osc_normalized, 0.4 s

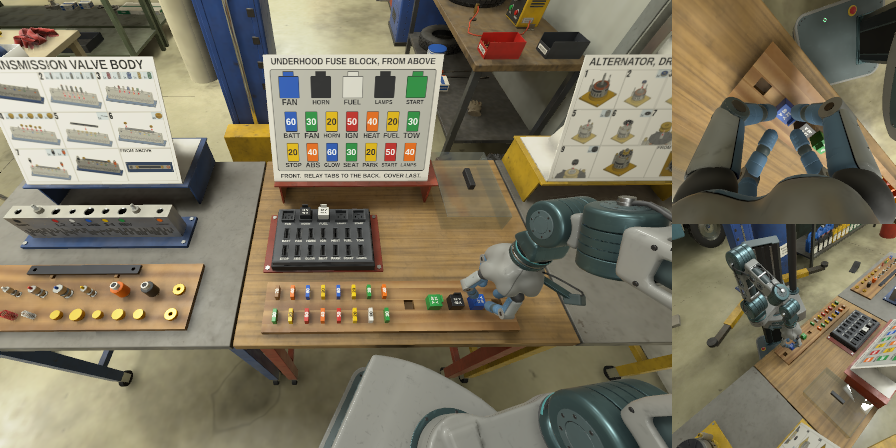R 374 28 84, 0 0 -100, -49 87 0, 33, tips 0 -26 157, 26 0 157, 0 25 157, -26 0 157. Base. Head 29 54. Camera 4 198 679, 51 28 -81, 48 -88 0

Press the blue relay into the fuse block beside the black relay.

[-0.021, 0.006, -0.209, 0.000, 0.000, 0.014, 0.59, 0.000, 0.000, 0.000, 0.000, 0.000, 0.000, 0.000, 0.000, 0.000, 0.000, 0.000, 0.000, 0.000, 0.000, 0.000, 0.000, 0.000]
